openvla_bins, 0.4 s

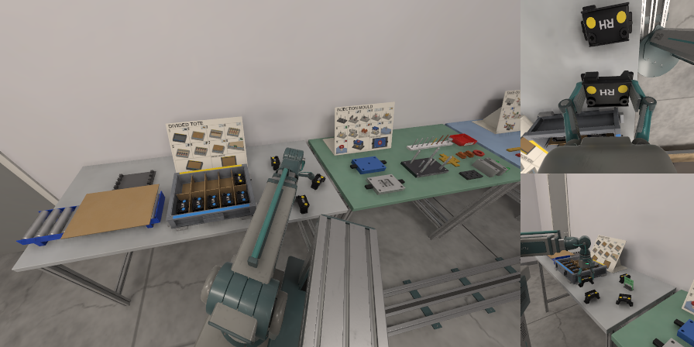R 128 100 896, 0 71 70, 10 70 -71, 69. Base. Camera 799, 0 -71 -70

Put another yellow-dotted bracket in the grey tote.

59 96 140 128 123 124 154 128 128 128
